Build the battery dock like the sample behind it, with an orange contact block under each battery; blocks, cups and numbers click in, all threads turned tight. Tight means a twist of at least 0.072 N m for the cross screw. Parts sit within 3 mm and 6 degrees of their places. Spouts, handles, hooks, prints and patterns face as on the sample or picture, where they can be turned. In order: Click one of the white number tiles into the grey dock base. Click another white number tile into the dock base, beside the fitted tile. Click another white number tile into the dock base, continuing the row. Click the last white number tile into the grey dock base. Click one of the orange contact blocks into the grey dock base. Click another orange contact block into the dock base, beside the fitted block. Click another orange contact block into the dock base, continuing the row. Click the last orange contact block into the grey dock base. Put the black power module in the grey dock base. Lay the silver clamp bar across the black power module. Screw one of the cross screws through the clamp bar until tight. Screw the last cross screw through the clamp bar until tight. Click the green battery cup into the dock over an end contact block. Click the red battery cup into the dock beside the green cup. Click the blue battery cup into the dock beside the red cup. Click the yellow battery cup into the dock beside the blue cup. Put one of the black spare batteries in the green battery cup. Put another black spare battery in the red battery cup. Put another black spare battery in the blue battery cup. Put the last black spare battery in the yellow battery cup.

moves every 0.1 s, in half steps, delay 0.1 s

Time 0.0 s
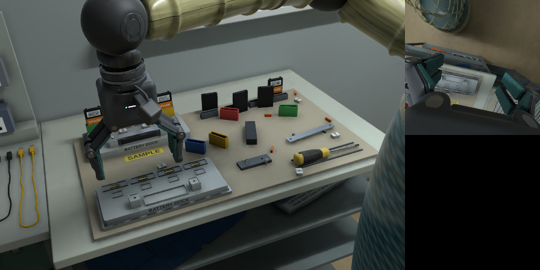C533 R469601382500600500405500470112e561551459

hold
B498500505
B492500517
B485500534
R498500493 B479499549
B475499561
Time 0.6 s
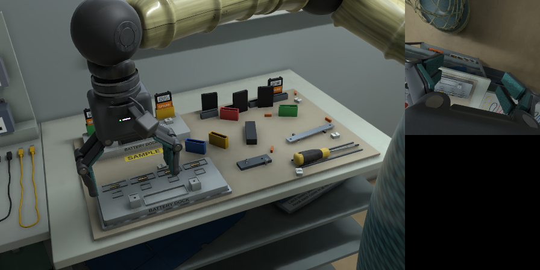C533 R467601364500600500408500461112e552551450

R500500496 B471498567
B470498569
B471498565
B474499557
R500500504 B479499546
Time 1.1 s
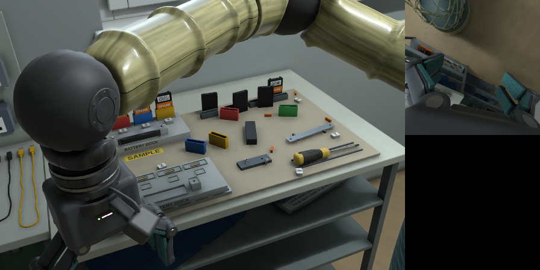C533 R471601318500600500420500440112e532551421

B486499532
B493500516
R500500506
hold
hold
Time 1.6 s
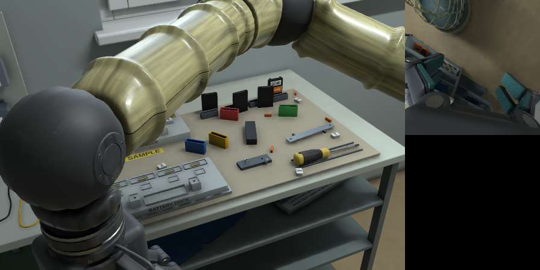C533 R473601308500600500424500435112e528551414

hold
hold
hold
R507484509500512500500
R515472523500526500460
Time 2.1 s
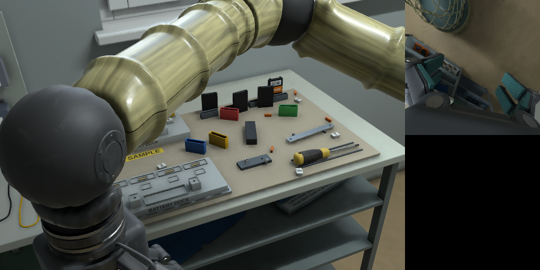C533 R474600308500600500422500438112e529550415

R531480553499546502460
R547498578500560500460
R554514592500566500460
R557522591500568500467
R557526591501570498500
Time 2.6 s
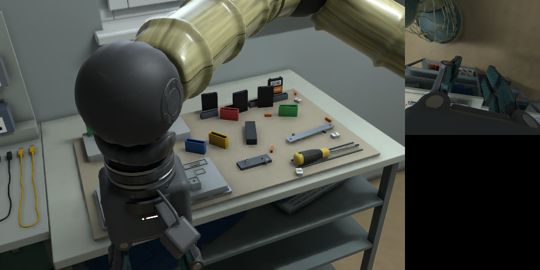C533 R486600328499600500401499487034e544543434

R556526593499568497500
R556526593498568499500
R556526593500568500500
R555524590501568498500
R555526590501568498500e586488561
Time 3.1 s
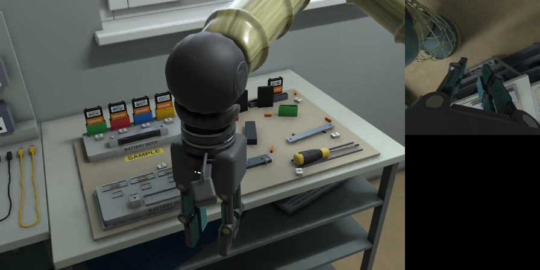C533 R501607353499600500413499549034e566538454

R554526592501568498500
R554526592501568498500
R555526590500568500500
R556526588500568500500
R555526590501568498500e600496541
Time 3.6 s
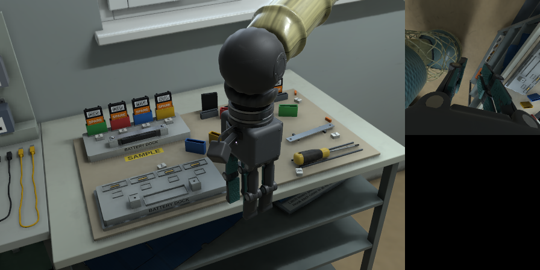C533 R516615378499600500460500592034e593535468

R554526592501568498500e601502537
R554526592500568500500e605504534
R555524590500568500500e604504530
R555526590501568498500e602506525
R555526590503568499500e602510520
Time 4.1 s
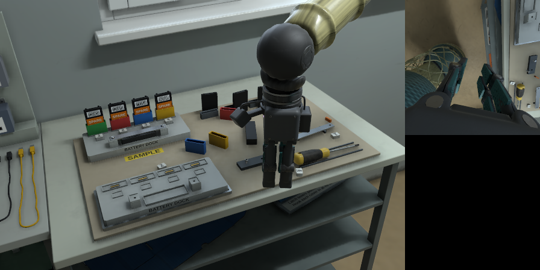C533 R531622402499600499523501597034e622536477

R555526590503568499500e603514516
R555524590500568500500e604518513
R555526590501568498500e601522511
R554526592503568499500e598524508
R554526592503568499500e597528503
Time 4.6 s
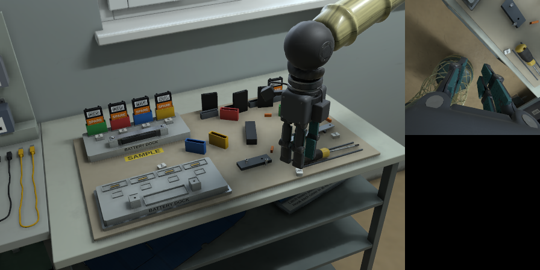C533 R547629427499600500577501564034e650542481

R554526592503568499500e594532500
R554526592501568498500
R553526591500568500500
R553524591502568501500
R554524592503568499500
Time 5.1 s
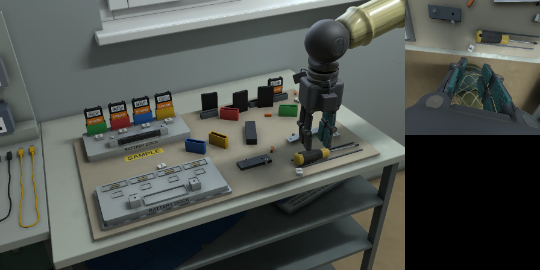C533 R562637452499600499600501505034e676552480

R554526592503568499500e573544490
R554526592503568499500
R554526594501568498500
R554526592501568498500
R553528591503568499500
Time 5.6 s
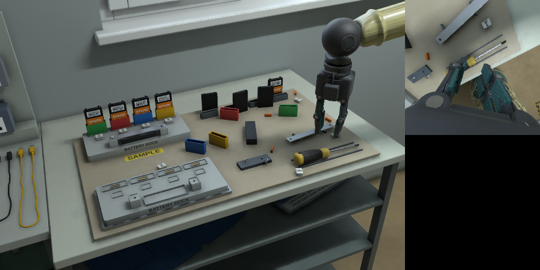C533 R577644476499600499583500444034e695564476

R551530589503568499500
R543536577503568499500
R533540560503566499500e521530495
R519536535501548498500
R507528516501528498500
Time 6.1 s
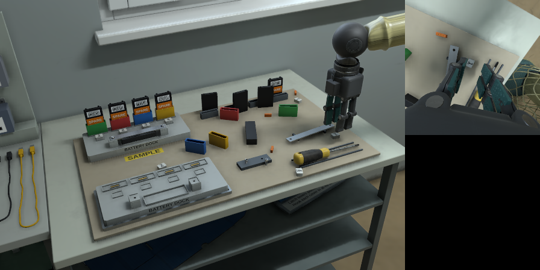C533 R588654494499600500538500408034e704572474

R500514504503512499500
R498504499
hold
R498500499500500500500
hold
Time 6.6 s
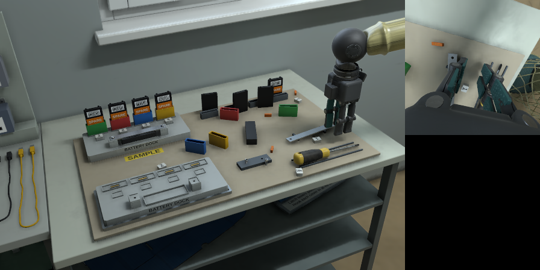C533 R588657494500600500533500406034e703572474

hold
R497484497500490500500
R493470495500476500506
R482468491500460500500
R472474485500446500500
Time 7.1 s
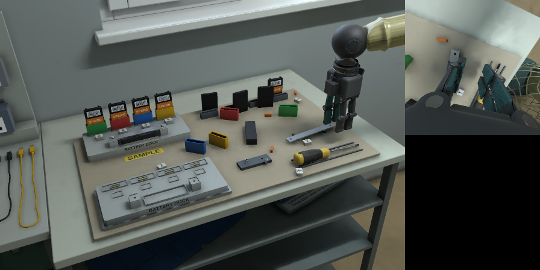C533 R585651493500600500553500415040e702571474

R466480483500438500500
R464484482500438500500
R462490481500438500500
R460494480500438500500
R460500480500438500500e464492516
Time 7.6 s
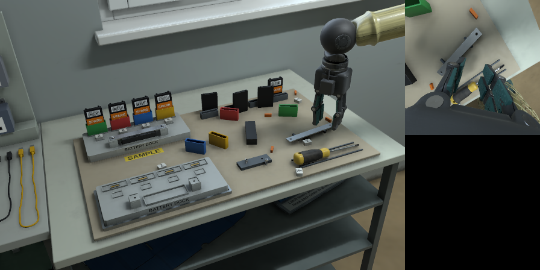C533 R576648489500600500589500453040e693565478

R462502481500438500500
R464510482500440500500
R466516483500440500500
R475526486500438500500
R484534492500442500500
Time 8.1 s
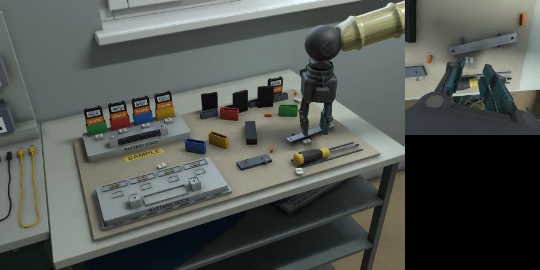C533 R567652484500600500600500510040e683563482

R493534497499464502500
R498526499499486502500
R501514498
hold
hold
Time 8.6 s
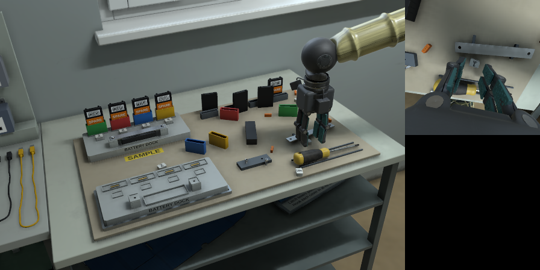C533 R566658484500600500596500526040e681565483

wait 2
R498506499500498500494
R500514500
R500518500500498500500
R501516498
R499510497
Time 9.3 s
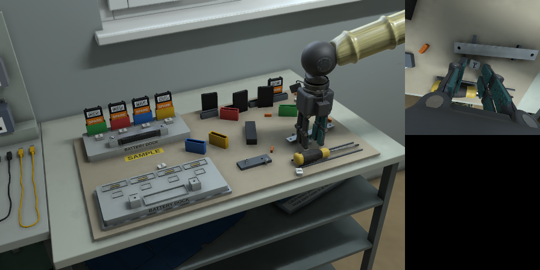C533 R566661484499600500596500528034e681566483

hold
hold
R500498500500500500466
hold
hold
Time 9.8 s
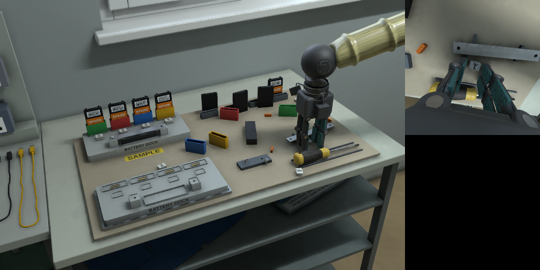C533 R566662484499600500596501528022e681566483

hold
hold
hold
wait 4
R499480497e505500498
R495456496501492498500e506492496
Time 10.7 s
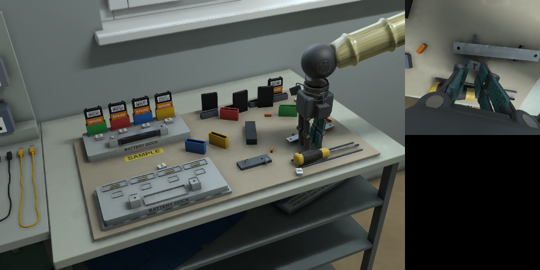C533 R566660484499600500596501528021e681566483

R480430490501468498500
R459418484500444500500
R431430473500432500500
R411454465500430500500
R397476460501430498500
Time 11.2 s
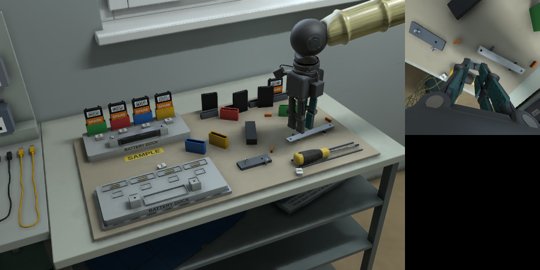C533 R553643479500600500572500570021e669557484

R394490459500430500500
R394498459499432502500e390494513
R393504461499432502500e391504511
R391506460499430502500e388506506
R392506458499430502500e388508502
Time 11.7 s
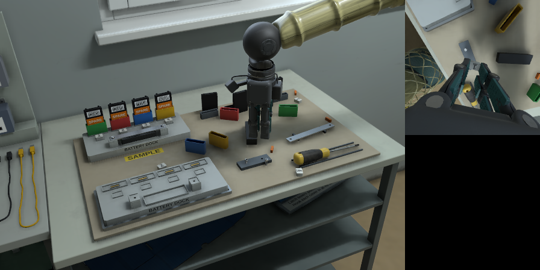C533 R524642468501600500515500599021e638555487

R392504458501432503500e392508497
R394504459501432503500e391512492
R393506461499430502500e393518488
R393506461499430502500e394520485
R393506461502430501500e396524481
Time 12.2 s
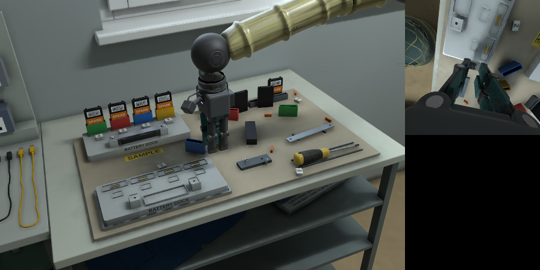C533 R495644457500600500451501587021e608558484

R393504461502430501500
R393504461501432503500
R393504461499432502500
R393504461499430502500
R393506461501430503500
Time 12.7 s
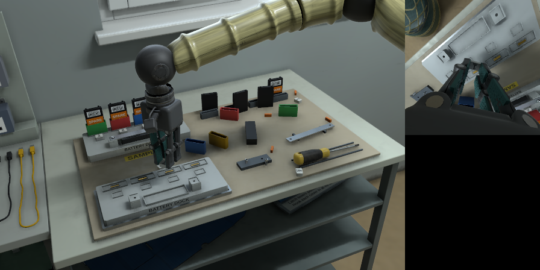C533 R466645446501600499408501540021e580565476

R395510461501432503500
R400514464502432501500
R415524471501430503500
R435532479501434503500
R465534491501452503500
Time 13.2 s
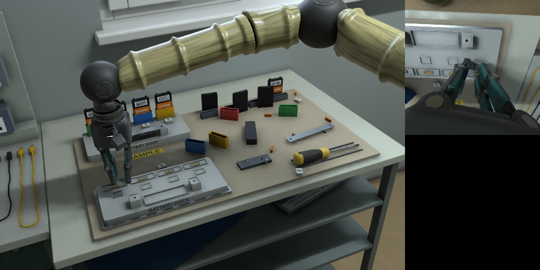C533 R442650437501600500403500477021e558575463

R486528497501472503500
R497516501502488501500
R499506502500496500500
hold
hold
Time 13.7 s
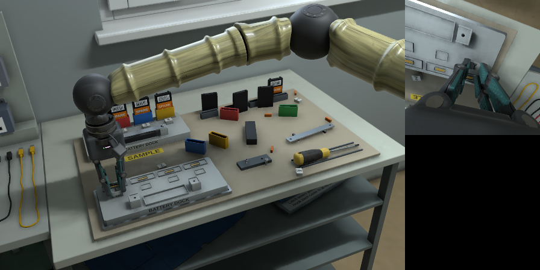C533 R440654436500600500407500464021e556578462

hold
hold
R502498501
hold
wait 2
R499504504
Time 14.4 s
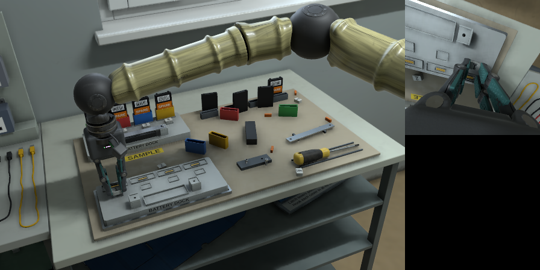C533 R440654436500600500407500464021e556578463

R500508506
R500512504
R499514502
R500514500
R500514500
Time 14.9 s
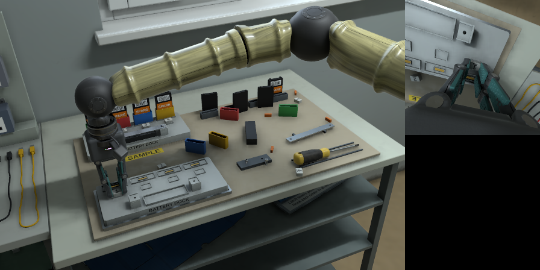C533 R440656437500600500407500464021e556579463

R500514500
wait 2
R500508500
R500500500502500501510
R500500500502500501507
hold
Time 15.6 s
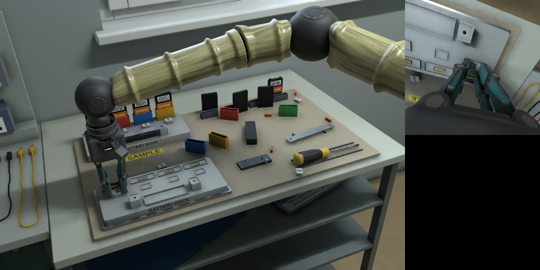C533 R440656437500600500407500464029e556579463

hold
R500496500
R502482501
R506466507500498500512
R524462531500492500500
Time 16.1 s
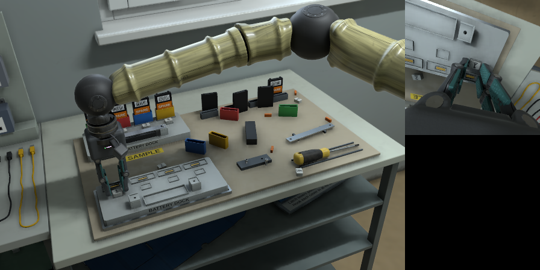C533 R440652438500600501407500463029e557577463

R543468560500486500500
R561484581498484499500
R566498590498486499500
R563512587500486500500
R558520578501484498500
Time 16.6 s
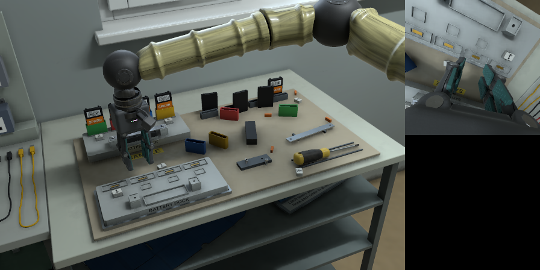C533 R455649458499600500413499451040e574576475

R545528560501484498500
R531534542500486500500
R515532521500490500500
R506526507
R500514500501498498500
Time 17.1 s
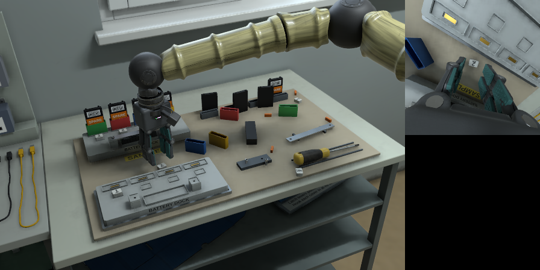C533 R463657468499600500418499442040e581580480

hold
hold
hold
R501508498502500501494
R501516498
R500520500
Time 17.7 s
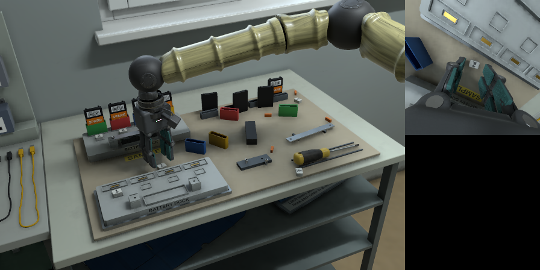C533 R463659468500600501419500442034e581581479

R500516500
R501510498
hold
hold
R500498500500500500466
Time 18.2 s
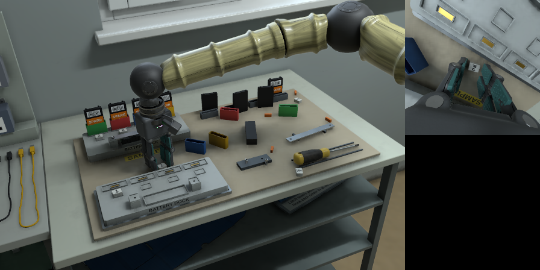C533 R463662468500600501419500442034e581582480

hold
hold
R500500500
hold
hold
R500480500
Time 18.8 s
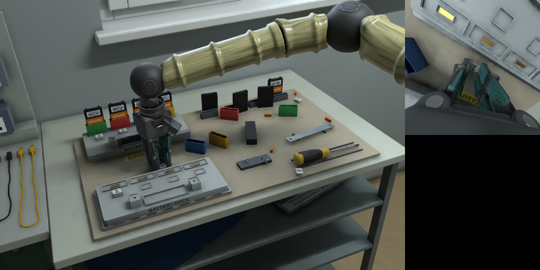C533 R463662468500600501419500442021e581582480

R500456496500502500500
R495430474500510500500
R488422448500516500500
R477446420500518500500
R474484400498520499500
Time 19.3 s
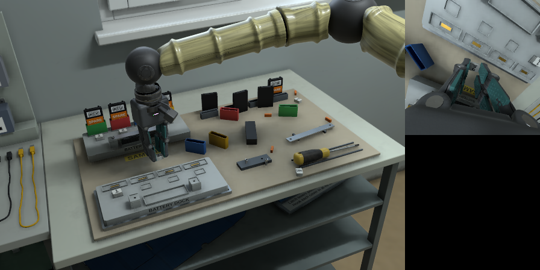C533 R461647461499600501414500449021e578573477

R477516410498520499500
R483530433500520500500
R493534463500514500500
R497530486499508502500e493524502
R499516497e500518504
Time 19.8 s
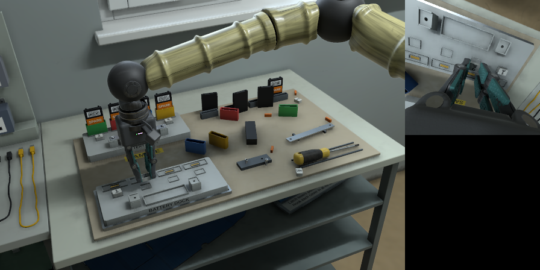C533 R457652443500600501407500463021e571575473

R500506500
hold
hold
R500504500
R500508500
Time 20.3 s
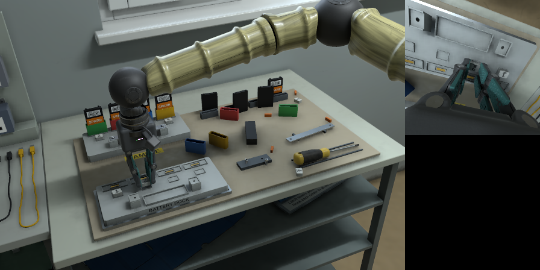C533 R457654443499600500407499464021e571576473

R500510500
R500512500
R500514500
R500516500
hold
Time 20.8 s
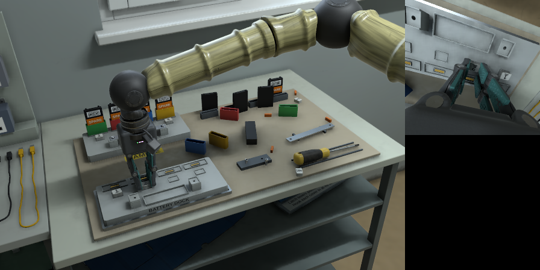C533 R457656443499600500407499464021e571577473

hold
R500508500501500498500
R500500500501500498510
R500500500500500500507
hold
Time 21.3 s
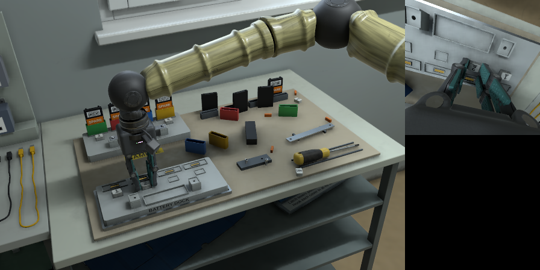C533 R456656443500600500407500464031e571577473

hold
R500494500
R502478501
R509458505500500500506
R533446530500496500500
